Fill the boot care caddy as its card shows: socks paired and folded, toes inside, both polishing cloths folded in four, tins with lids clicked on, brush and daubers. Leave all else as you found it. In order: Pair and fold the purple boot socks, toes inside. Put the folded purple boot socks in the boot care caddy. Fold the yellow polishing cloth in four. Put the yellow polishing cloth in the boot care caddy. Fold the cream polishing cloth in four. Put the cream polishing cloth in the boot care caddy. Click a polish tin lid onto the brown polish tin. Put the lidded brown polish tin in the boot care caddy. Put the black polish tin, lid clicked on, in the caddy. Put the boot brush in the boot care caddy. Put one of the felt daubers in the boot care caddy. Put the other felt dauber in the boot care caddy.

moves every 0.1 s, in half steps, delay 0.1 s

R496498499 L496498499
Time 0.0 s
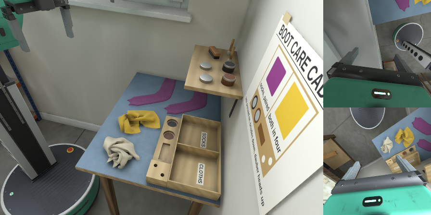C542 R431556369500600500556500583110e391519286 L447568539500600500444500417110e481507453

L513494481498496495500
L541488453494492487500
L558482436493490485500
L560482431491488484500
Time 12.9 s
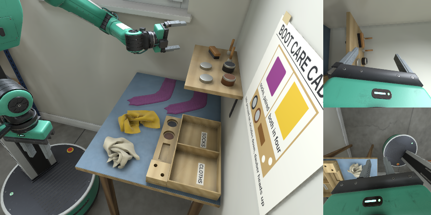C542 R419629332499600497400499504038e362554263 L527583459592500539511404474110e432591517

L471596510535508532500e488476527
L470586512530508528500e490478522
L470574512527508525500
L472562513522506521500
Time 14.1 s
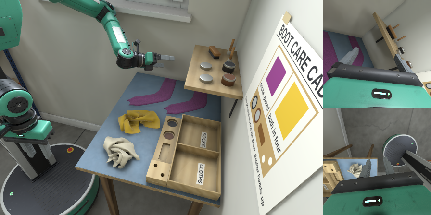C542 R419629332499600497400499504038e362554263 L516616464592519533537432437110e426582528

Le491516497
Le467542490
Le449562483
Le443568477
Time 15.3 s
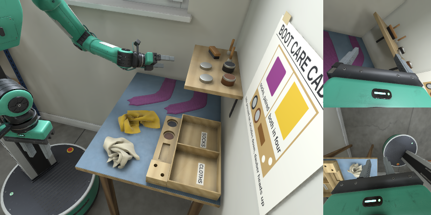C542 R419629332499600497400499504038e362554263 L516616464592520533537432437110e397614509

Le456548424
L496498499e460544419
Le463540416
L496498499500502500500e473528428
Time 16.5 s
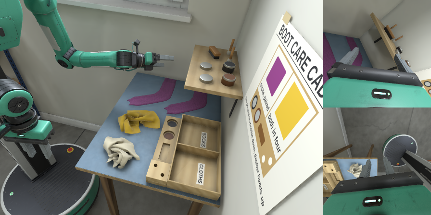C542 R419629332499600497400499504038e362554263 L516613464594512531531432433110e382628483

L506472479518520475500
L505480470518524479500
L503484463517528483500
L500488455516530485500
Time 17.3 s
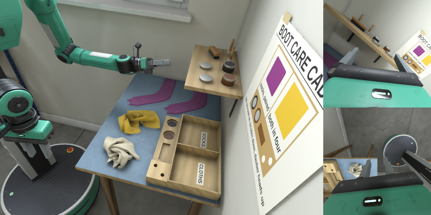C542 R419629332499600497400499504038e362554263 L518607448599484494486448416110e379625491

L483506442511534498500
L479506441511534500500e512488526
L477506442510534502500e524478545
L474510443509536503500e545456579
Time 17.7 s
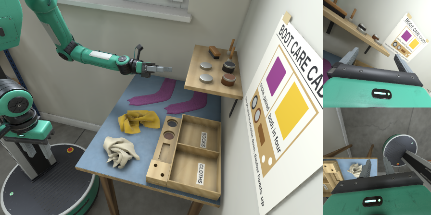C542 R419629332499600497400499504038e362554263 L515609435593484467464455418110e380623495

L469514446509536505500
L463516450508534507500
L464516454506532507500
L476510472505520504500
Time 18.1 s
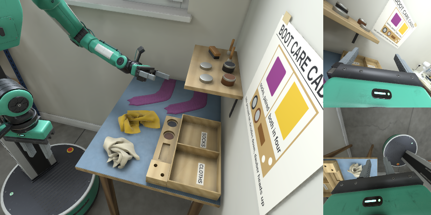C542 R419629332499600497400499504038e362554263 L508612423582491443445459427110e392611514

L491502490502508501500
L494496498
hold
hold
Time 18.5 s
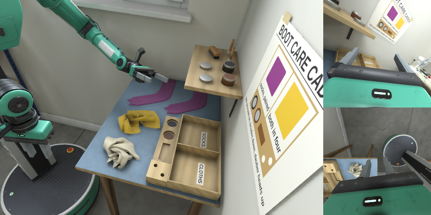C542 R419629332499600497400499504038e362554263 L505614420576493436439459432110e400603522

L496500494502502501500
L491504484503506503500e499510491
L483510470504510506500e499514485
L474518456505514508500e501518481
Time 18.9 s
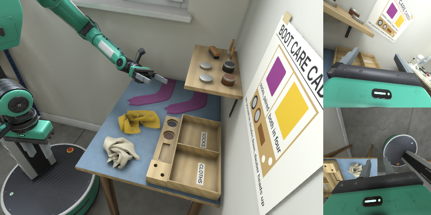C542 R419629332499600497400499504038e362554263 L505615418575495434438459433110e400603521

L466526443509518510500e505522476
L462534435514522514500e505528470
L456544428516524519500e505530463
L454552428522522521500e508530460
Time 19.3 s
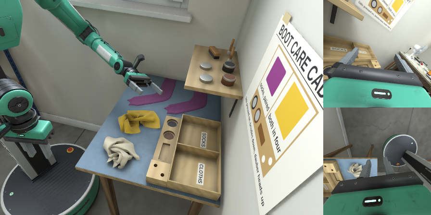C542 R419629332499600497400499504038e362554263 L498621406565506424433458439110e400608516

L452556429526520522500e510532455
L454558434530516524500e513534449
L458560442535512526500e514534445
L466558453538504525500e516532440
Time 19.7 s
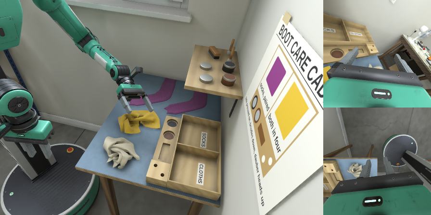C542 R419629332499600497400499504038e362554263 L488635389549534420432458440110e401615506

L474552467540496524500e517532438
L482544479541488522500e518530434
L492532488541480517500e519526432
L498518499537472514500e521522433
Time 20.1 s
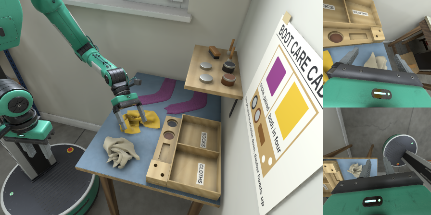C542 R419629332499600497400499504038e362554263 L484646382544561434440466428110e404622493

L502506507534468511500e520520435
L504494512532464506500e520516435
L505484515527462502500e519514439
L503476516523462502500e516510444
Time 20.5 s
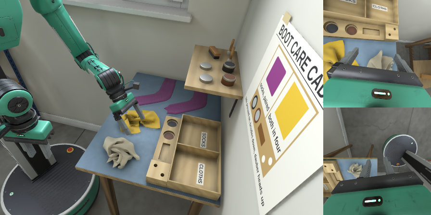C542 R419629332499600497400499504038e362554263 L484648383551578465462483409110e407627479

L500474517517466500500e514508450
L500472517514470497500e512506457
L499476515511474498500e511504464
L497480509507480498500e510500472
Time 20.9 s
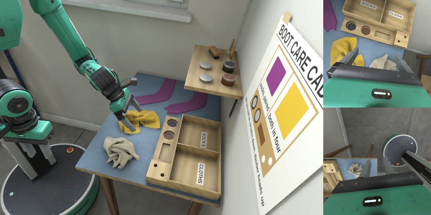C542 R419629332499600497400499504038e362554263 L485642387557581490488496401110e410629469

L498486506505488498500
L497492503503494499500
hold
L497500501
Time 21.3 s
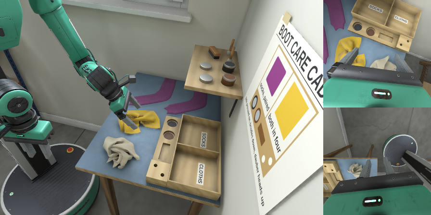C542 R419629332499600497400499504038e362554263 L485639388559581500499500400110e411629465

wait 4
L497496503
hold
hold
hold
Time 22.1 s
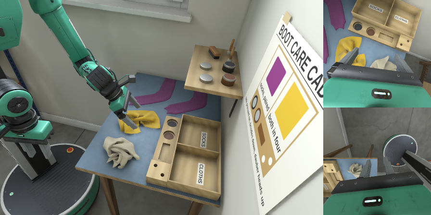C542 R419629332499600497400499504038e362554263 L485639388559581500499500400110e411629465

B502502504
B505506514
B510512528
B515518541
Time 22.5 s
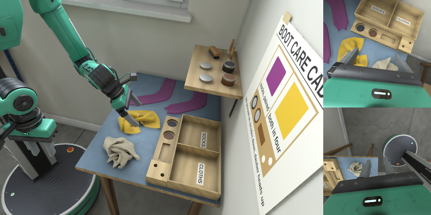C542 R422628334500600498400500501038e366554264 L487639393559581502502501400110e411629467

B520523552
B522527561
B524530568
R495496502498500499500 B525531571
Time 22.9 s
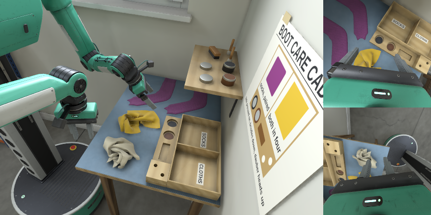C542 R448629355500600497401499484038e401554274 L502640424557581512519501402110e414629482

B526531572
R497498503 B525531570
B523529565
B520525557
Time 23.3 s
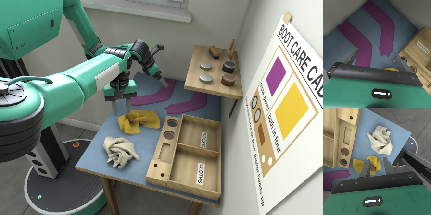C542 R474629387501600497407499463038e445554298 L511640466554581523540500408110e413629503

B517520548
B513515536
L496496494 B508509522
hold
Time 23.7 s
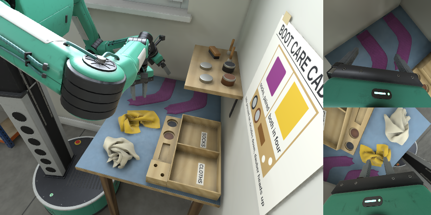C542 R485629408501600496412499452038e472554319 L512640491550581530551500414110e409629517

hold
hold
hold
hold
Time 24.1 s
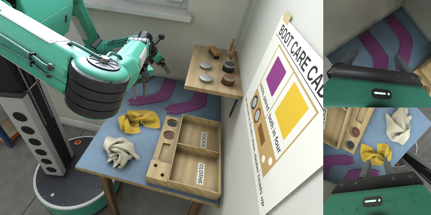C542 R485628409501600497413500451038e474554321 L512639492550581531552500415110e409629518

hold
hold
hold
hold
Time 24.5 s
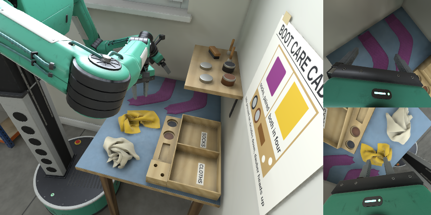C542 R486629410501600497413499451038e474554322 L512640493550581531552500415110e409629518

hold
R502510518 L512510509501500498488
R508524537500502500500 L528522521501500496476
R515534551502504501500 L543532529502498494500
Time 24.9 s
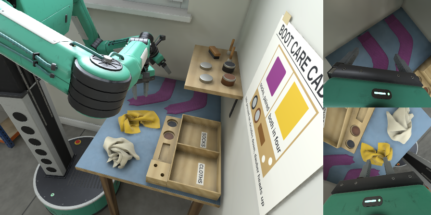C542 R486630412501600497413499451038e475554323 L514641494551580531552500415097e409629519

R521540557502504501500 L550536531504498495487
R523544558502504501500 L553536530505498493500
R525544554501506498500 L553534528503498493488
R525542552501506498500 L557534525503498493500
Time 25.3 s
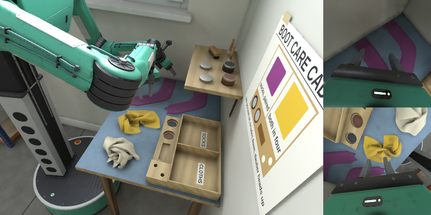C542 R492640425500600498411499454038e478561335 L526650501553578534554500416064e413628520

R529542549503504499500 L558532522505498493488
R533544544503504499500e506522553 L557532519505500493500e540490496
R534544540503504499500 L558530515503500493488e542488496
R532542540502504501500 L559528513502498494500
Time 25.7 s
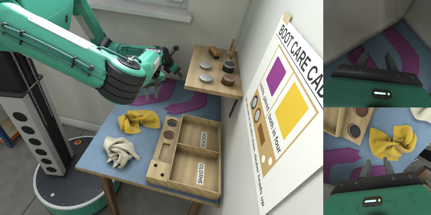C542 R499650436500600499409500457038e480568348 L539657506556574537554500416040e420626519

R533542538503504499500 L559528509501500496500
R535542532503504499500 L560526505501500496500
R536542528 L563526504501500498500
R544542525 L563524502
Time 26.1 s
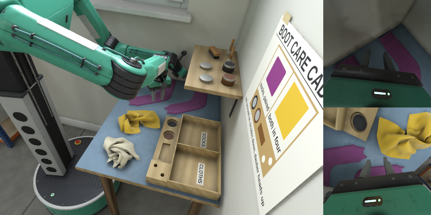C542 R506659443499600500408499460038e479573359 L551663508558572538555500417038e430623515

R550544521 L564524500
R553542518 L566522499
R553540513 L566518495
R543530510 L551512494
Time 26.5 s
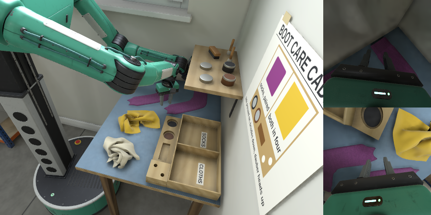C542 R517669449499600500408499460038e477578372 L567670509558572538555500417038e444618509

R528520504 L533508493
R515506501499500497500 L514502497
R503500499
hold
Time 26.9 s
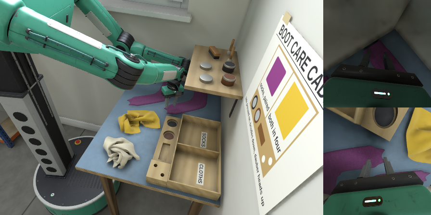C542 R525674451500600500408500460038e475581381 L575673508558572538555500417038e453612505

L497496497
hold
hold
L499496497
L499494497
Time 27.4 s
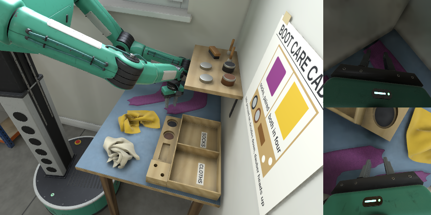C542 R525674451500600500408500460038e475581381 L575672508558572538555500417038e453612504

hold
hold
hold
R499498497 L498500499
R501502498 L500504500
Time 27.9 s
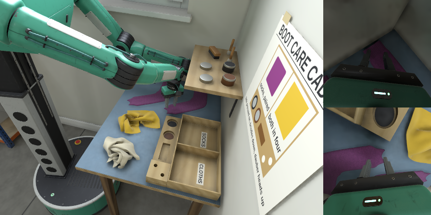C542 R525674451500600500408500460038e475581381 L575672508558572538555500416038e453612504

R502506501 L502504501
R502508501 L503504503
R503508499 L503506503
R504506500 L504506501
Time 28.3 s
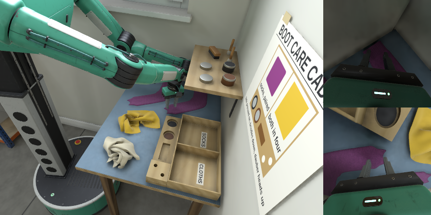C542 R526676451500600500408500460038e474581383 L577674509558572538555500416038e455611504

R504506500 L502504501
R503506499 L501504503
R500506500 L501506503
R499506497 L500506500
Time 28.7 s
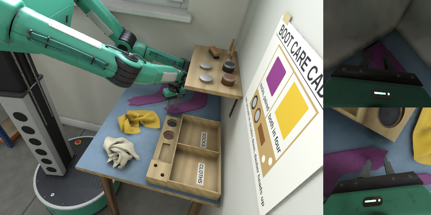C542 R527678451500600500408500460038e473582386 L578676510558572538555500416038e456610503

R497508497 L496508499
R497510497 L496508499
R496510499 L496508499
R496508499 L498506499
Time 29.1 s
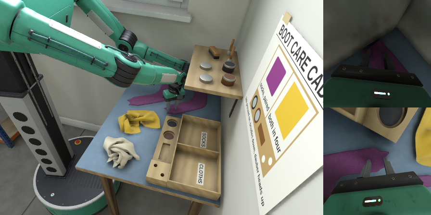C542 R527680451500600500408500460038e472584388 L578679510558572538555500416038e458609502

R499508497 L498506499
R497508497 L497506497
R497496497 L496494499
hold
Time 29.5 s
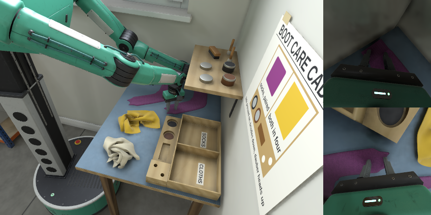C542 R527681451501600500408501460038e471584389 L578680510558572538555500417038e459608501

hold
R496498499
hold
hold
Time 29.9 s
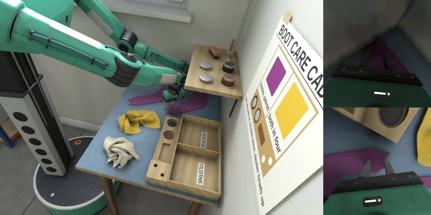C542 R527681451500600500408500460038e471584389 L578680510558572538555500416038e458609502

L499498497
R496500499 L499500497
R496502499 L496502499
L496504499
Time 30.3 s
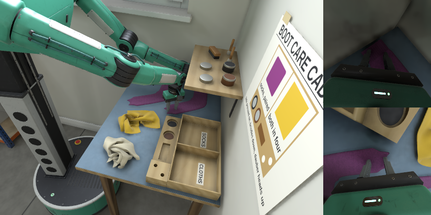C542 R527681451500600500408500460038e471584389 L578680510558572538555500417038e459609501

L496504499
L496504499
hold
R496504499
R496504499499500502494 L496504499499500502493
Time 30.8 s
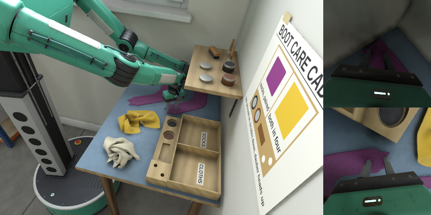C542 R527681451501600500408501460038e471584389 L578680510558572538555500417038e459608501

hold
hold
R497502497
R497502497500500500495 L496504500502500501496
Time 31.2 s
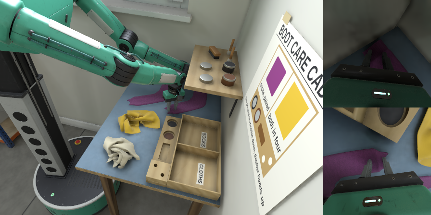C542 R527681452500600500408500460032e471584390 L578680510558572538555500417031e459608501

hold
hold
L496502500
R497504497499500502495 L496502500499500502495
L496504500
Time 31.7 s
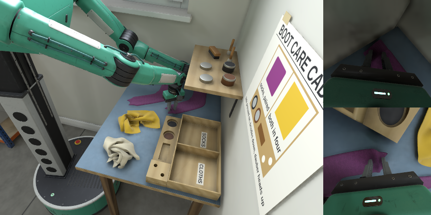C542 R527681452501600500408501460027e471584389 L578680510558571539555500417027e459608501

hold
R495502496
R495502496500500500495 L496504499500500500495
hold
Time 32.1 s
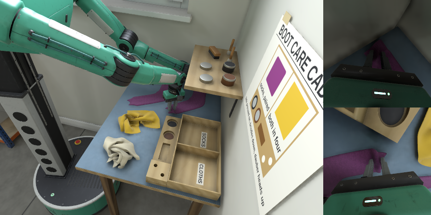C542 R527681452500600500408500460023e471584390 L578680510558572538555500416023e459608501

R497504497
L496502500
R497502497499502502496 L496504500499500502495
hold
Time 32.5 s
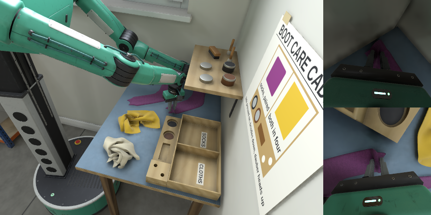C542 R527681452501600500408501460018e471584389 L578680510559571538555499416018e459608501

R495504496
hold
R495504496500500500495 L496504499502500501496
hold
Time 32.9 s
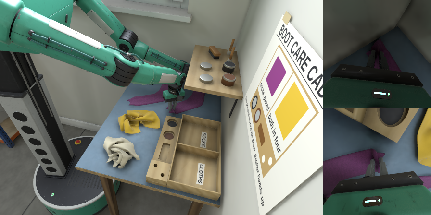C542 R527681452500600500408500461014e471584390 L578680510558572538555499416013e459608501

R498502495
L496502500
R497504497499500502497 L496504500499500502497
hold
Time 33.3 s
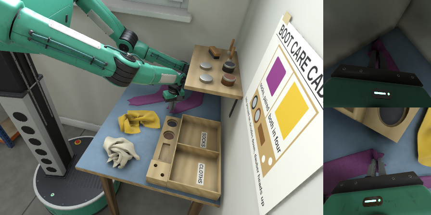C542 R527681452500600500408500460004e471584389 L578680510558571538555500416003e459608501

hold
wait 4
R495502496
hold
R497504497
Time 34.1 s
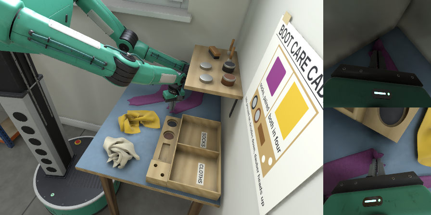C542 R527681452500600500408500460004e471584390 L578680510558572538555500416003e459608501

L496502499
hold
L496504499
hold
R497502497
hold
hold
R497504497
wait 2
R497502497
hold
R497504497
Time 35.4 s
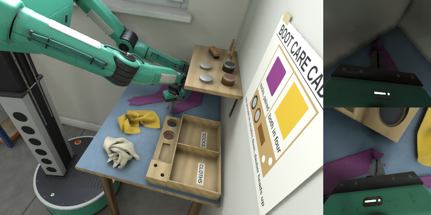C542 R527681452500600500408500460004e471584390 L578680510558572538555500417003e459608501

hold
hold
hold
R497502497
hold
hold
R497504497
hold
hold
R497502497
hold
R497504497
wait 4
R497502497
hold
hold
R497504497
hold
hold
R497502497
hold
R497504497
hold
hold
hold
R497502497
hold
hold
R497504497
hold
hold
hold
R490496498 L489496500
R480488501 L480488503
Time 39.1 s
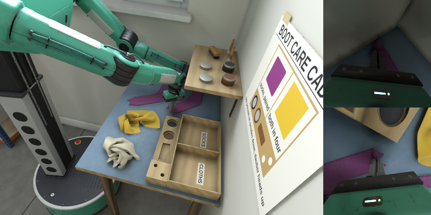C542 R527681452500600500408500460004e471584390 L578680510558572538555500416003e459608501

R473478503 L473478505
R468468505 L470468506
R466466505 L468464505
R468466505 L471466504
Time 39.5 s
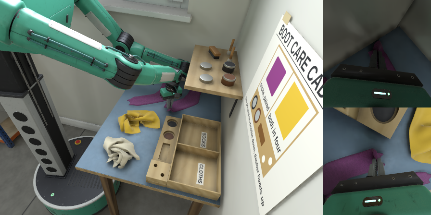C542 R523678452500600500408500460004e474583383 L574677510558572538555500416003e451614505

R473466505 L473468505
R473466505 L474466505
R473464505 L474464505
R473460505 L475460504
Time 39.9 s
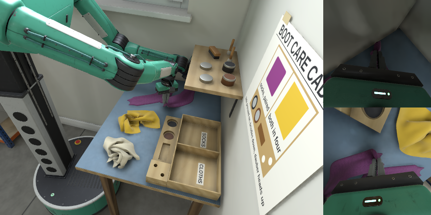C542 R517671454500600500408500460004e476580378 L568670512558572538555500416003e444618510

R473462505 L473462503
R473464505 L473464503
R470470506 L473470505
R467478507 L470476506
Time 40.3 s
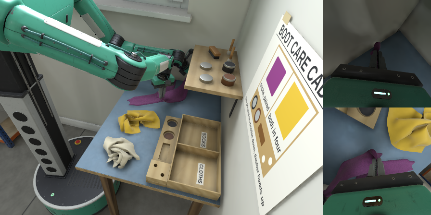C542 R511663455500600500408500460004e478576374 L562662513558572538555500416003e438620514

R463484508501500498500 L463484508
R458488510 L459486508e471508521
R456492509 L459492506e471506521
R459498508 L461498507
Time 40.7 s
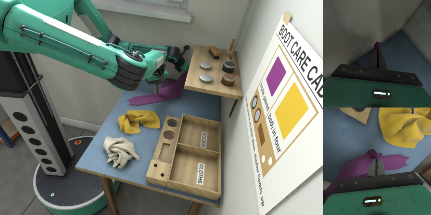C542 R502659457501600500408501460004e479575372 L554657515558572538555500416003e431622518

R461510507501500503500 L463508508
R463520508 L464518506
R463526508500500500500 L466526505
R466528506 L468528505
